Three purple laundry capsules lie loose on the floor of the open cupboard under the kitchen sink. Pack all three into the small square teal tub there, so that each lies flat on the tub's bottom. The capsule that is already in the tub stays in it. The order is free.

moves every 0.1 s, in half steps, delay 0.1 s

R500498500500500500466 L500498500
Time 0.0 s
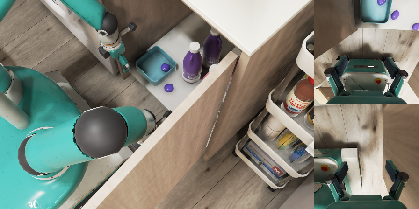C569 R484775321500600500567500426096e470651294 L456779402500600500567500426096e410665408

R506496503500502500500 L495496498
R514494511501504497500 L484494495
R531490520501508493500 L464492492
R548488531502512490500 L443490487
R563484544502516487500 L426486484
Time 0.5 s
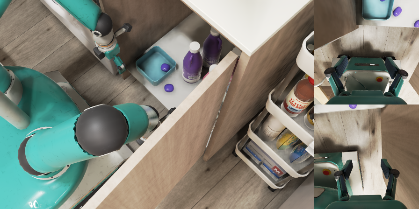C569 R489773325503600500563498423068e470651296 L450778401500600500567500426096e408663408

R574482552503520485500 L416484481
R580480551505520484500 L416484481
R582482550508520485500 L423486481
R582482550509520486500 L439488487
R584484549509520486500 L461492491
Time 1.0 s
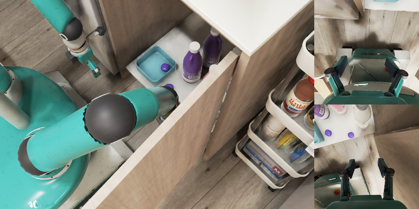C569 R510769338516599503548495412062e474653302 L429775396501600500567499426096e397654408

R586484548511520486500 L479496495
R586484548511522486500 L492498497
R579484544509520486500
R572486539510516488500
R556488530508512489500
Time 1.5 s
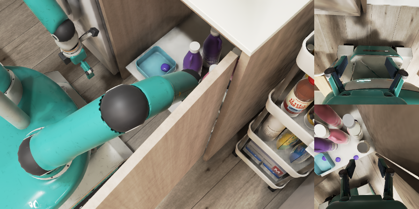C569 R532766351529596507530498405062e479659309 L425774395500600500567500426096e394652408

R537492519505508493500
R519494510503504496500
R506496503
hold
hold
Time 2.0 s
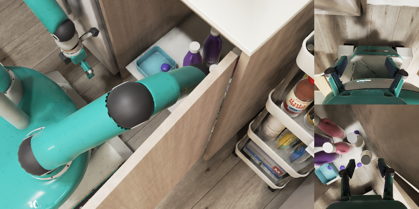C569 R539765355533594508524500403062e482662312 L425774395500600500567500426096e395652408

hold
hold
R499496498 L500496500
hold
R500496500 L500496500
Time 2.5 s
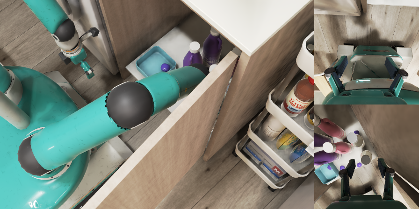C569 R539765355533594508524500403062e482662312 L425774395500600500567500426096e395652408

hold
hold
hold
R498510501
R497526504
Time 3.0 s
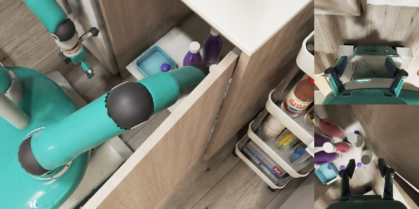C569 R539765355533594508524500403062e482662312 L425774395500600500567500426096e394652408

R498542505
R498550505
R499544503
R503530501
R502514499
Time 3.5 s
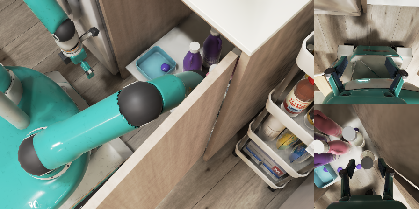C569 R539776356533594508524500403062e486668315 L425774395500600500567500426096e394652408

hold
hold
R500496500500500500460
R500496500500500500460
R500496500500500500460
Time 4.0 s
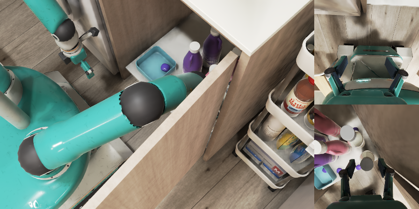C569 R539778356533594508524500403062e487670316 L425774395500600500567500426096e394652408

hold
hold
R500498500500500500460
R500498500500500500463
hold
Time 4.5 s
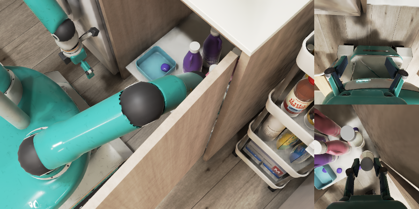C569 R539778356533594508524500403033e487670316 L425774395500600500567500426096e394652408

hold
hold
hold
hold
R500484500
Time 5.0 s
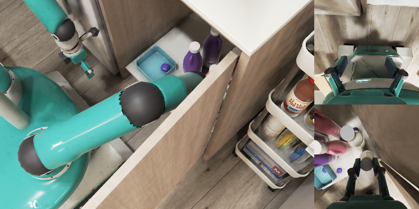C569 R539778356533594508524500403032e487670316 L425774395500600500567500426096e394652408

R497472504
R492464515
R483462529
R470472551
R461484568
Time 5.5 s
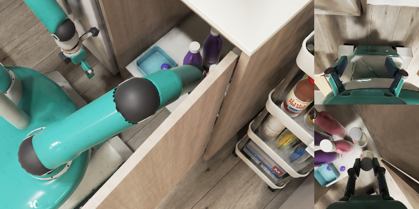C569 R536772361533594508524500403032e484666316 L425774395500600500567500426096e394652408

R455494578502500499500
R453494579
R452496577
R456502568
R469510548
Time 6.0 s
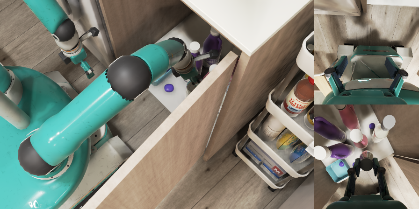C569 R524772382533594508524500403032e480667330 L425774395500600500567500426096e394652408

R481516528
R490518512
R497516504
R499510498
R500504500500500500528
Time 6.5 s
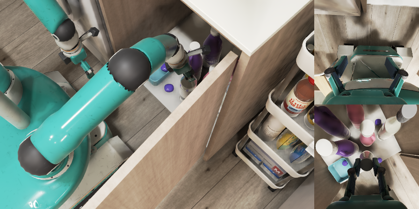C569 R520778387533594508524500403032e480671336 L425774395500600500567500426096e394652408

hold
hold
R499498498
hold
hold
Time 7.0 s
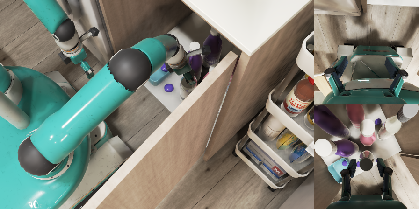C569 R520778387533594508524500403060e480671337 L425774395500600500567500426096e394652408

hold
hold
R499486498
R497472499
R497452499
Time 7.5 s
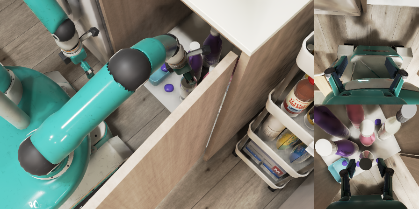C569 R520776387533594508524500403060e480671336 L425774395500600500567500426096e394652408

R501440497499500498503
R513446491502498495503
R529462483503496489503
R553482472505496484500
R574494464509494478500
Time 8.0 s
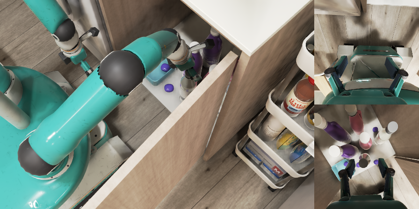C569 R525764384538592511526500403063e477663331 L425774395500600500567500426096e394652408

R584498458509492473500
R585498456508492471500
R580498459509494473500
R572498465508494476500
R552498475504496482500
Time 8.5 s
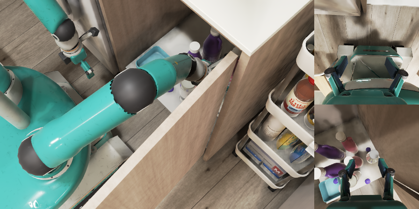C569 R547765373558579520532501405063e483666322 L425774395500600500567500426096e394652408

R530498484503498489500
R512496494502498495500
hold
hold
R504510500
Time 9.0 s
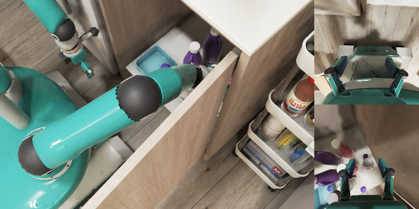C569 R553765370562575523535500406063e485669319 L425774395500600500567500426096e394652408

R508526498
R510542497
R510548497
R508542498
R505530502
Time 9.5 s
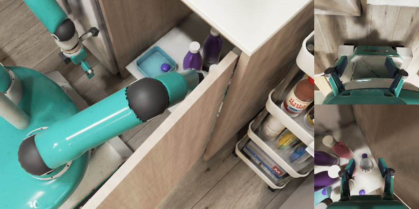C569 R555775370562575523534500406063e489675320 L425774395500600500567500426096e394652408

hold
R500502500
hold
R500498500500500500460
R500498500500500500460
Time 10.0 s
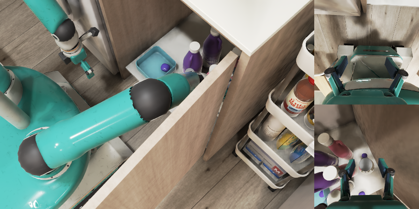C569 R555778370563575523534500406063e491678321 L425774395500600500567500426096e394652408

R500498500500500500460
hold
R499496498500500500460
hold
hold
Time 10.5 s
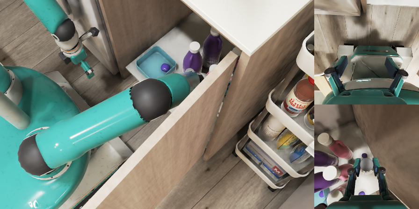C569 R555778370562575523535500406032e491678321 L425774395500600500567500426096e394652408

hold
hold
hold
R500486500
R501472502
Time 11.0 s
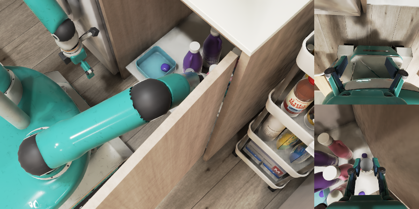C569 R555778370562575523535500406032e491678321 L425774395500600500567500426096e394652408

R506452508
R516446514
R535456529
R552474543501500497500
R562488554
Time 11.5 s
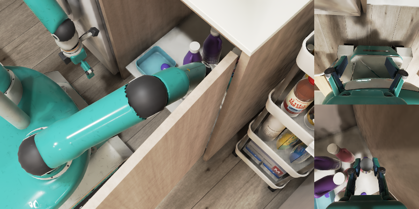C569 R561769375562575523534500406032e489675322 L425774395500600500567500426096e394652408

R568492557
R572492560
R571492558
R562498549
R548506540
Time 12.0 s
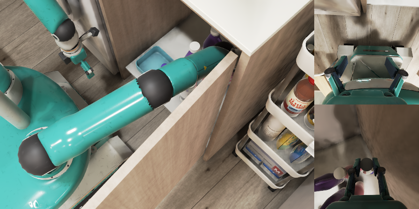C569 R579769390562575523534500406032e492692334 L425774395500600500567500426096e394652408

R529520526
R514528513
R505528502
R502520499
R500510500
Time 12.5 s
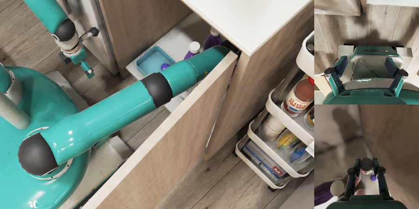C569 R585777395563574523535500406032e493710341 L425774395500600500567500426096e394652408

R500504500500500500526
hold
hold
hold
hold
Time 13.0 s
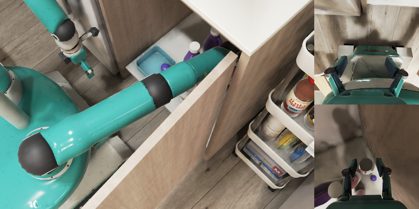C569 R585778395563574523535500406057e492713342 L425774395500600500567500426096e394652408

hold
hold
R500498500
hold
hold
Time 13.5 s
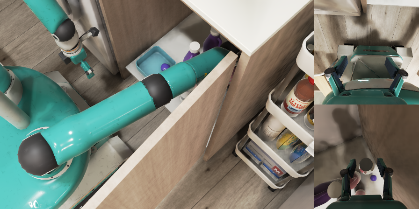C569 R585778395563574523535500406058e492713342 L425774395500600500567500426096e394652408

hold
R490496494
R477496490500500500494
R459496483
R448506478501498502500
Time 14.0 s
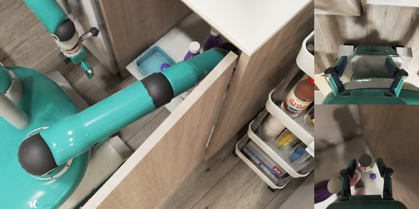C569 R581778394563574523534500406055e493708340 L425774395500600500567500426096e394652408

R452528469501494506500
R465554462499488512500
R477576465498486517500
R486588469498484517500
R492594475495484512500
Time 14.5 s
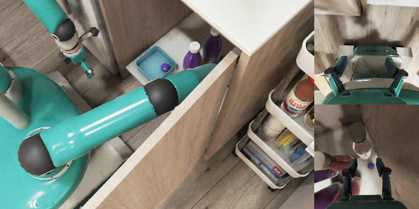C569 R572792385553580528543503410052e495701332 L425774395500600500567500426096e394652408

R496590479491488505500
R498582488487494498500
R501572493487498493500
R501552497
R502530499
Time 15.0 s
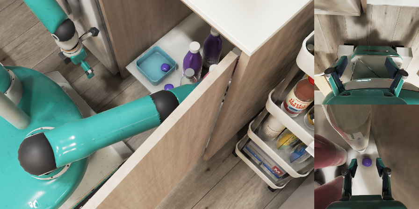C569 R571815381550583524549495413052e497720333 L425774395500600500567500426096e394652408

R503510501
hold
hold
hold
hold
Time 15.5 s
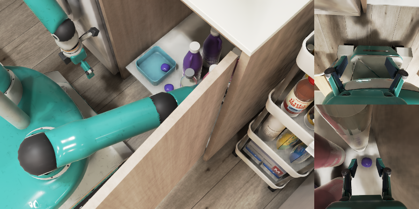C569 R571818381551583524549495413052e496725334 L425774395500600500567500426096e394652408

hold
R501496502
hold
hold
hold
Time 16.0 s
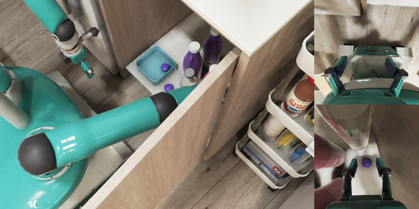C569 R571818381551583524549495413052e496725334 L425774395500600500567500426096e394652408

R501506497
R501516497
R501530497
R501536497
R501532497
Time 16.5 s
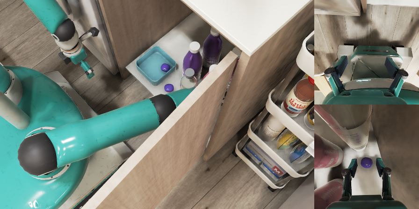C569 R571823381551583524549495413052e495730334 L425774395500600500567500426096e394652408

R502520499
R500510500
R500502500
hold
R500496500500500500476
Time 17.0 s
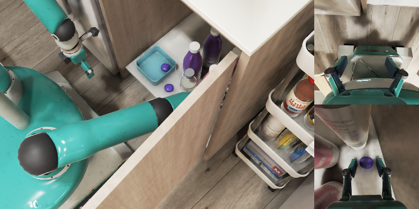C569 R572828381551583524549495413052e493737335 L425774395500600500567500426096e394652408

hold
hold
R500498500
hold
hold
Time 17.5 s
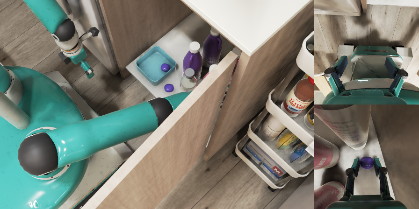C569 R572827381551583524549495413037e493737335 L425774395500600500567500426096e394652408

hold
hold
hold
hold
R496486497
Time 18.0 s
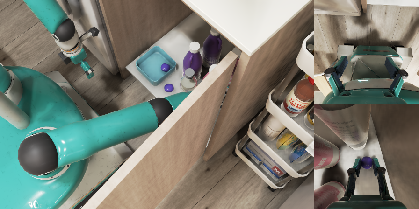C569 R572827381551583524549495413032e493737335 L425774395500600500567500426096e394652408

R489470492499504503500
R480448483498510505500
R468440474498516510500
R458450463499522516500
R450466456499528521500
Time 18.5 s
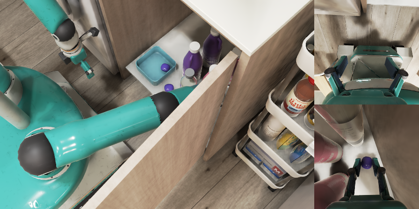C569 R567817376548585519541497409032e497721333 L425774395500600500567500426096e394652408

R441478452499530523500
R433482454496526522500
R415482463495516521500
R399482474494504519500
R391484485496492513500
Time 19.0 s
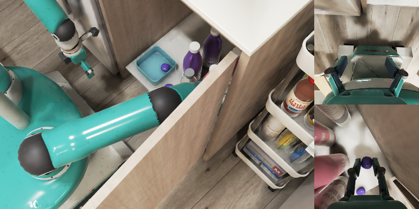C569 R548812365534594508522500403032e497703328 L425774395500600500567500426096e394652408

R388486493496482509500
R388486502497478508500
R390486510499478507500
R394488530500476504500
R405490552501476502500
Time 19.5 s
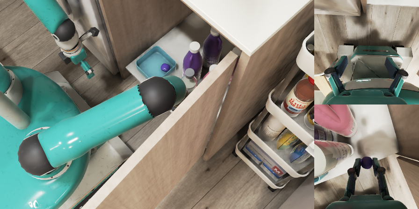C569 R518808366526596511539500408032e494689328 L425774395500600500567500426096e394652408

R420492571502478499500
R433492584503480496500
R440494592504482495500
R446496596505482493500
R452502599507482492500
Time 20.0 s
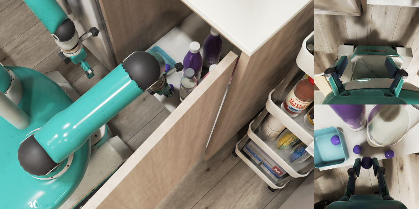C569 R498807387526595518556500417032e485687344 L425774395500600500567500426096e394652408

R457506599509484491500
R464508595509486491500
R473510586508488489500
R481508564507492492500
R489504540506496495500
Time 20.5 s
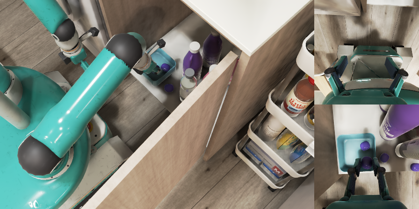C569 R488810412531591527566499425032e473693361 L425774395500600500567500426096e394652408

R496500518
hold
hold
hold
hold
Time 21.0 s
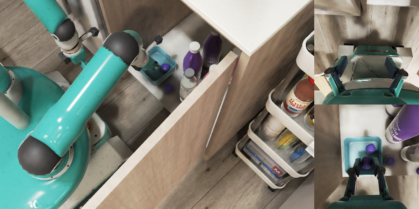C569 R487811416533590530567500426032e471695364 L425774395500600500567500426096e394652408

R500506500
R500516500
R500532500
R500542500
R499546498
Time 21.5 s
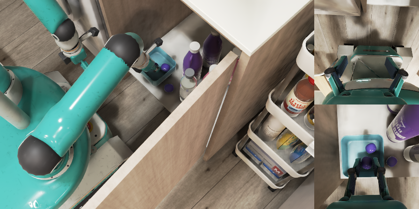C569 R487816416532590529567500426032e472699365 L425774395500600500567500426096e394652408

R500538500
R500528500
R500518500
R500510500
R500504500500500500512
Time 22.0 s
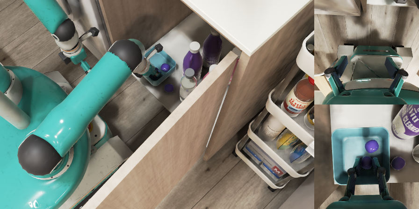C569 R487825416533590529567500426032e472708366 L425774395500600500567500426096e394652408

hold
hold
hold
hold
hold
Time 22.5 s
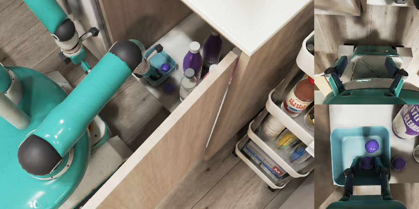C569 R487826416533590529567500426044e472709366 L425774395500600500567500426096e394652408

R500484500
R500466500
R500442500
R502422499500500500518
R504406500502502499500
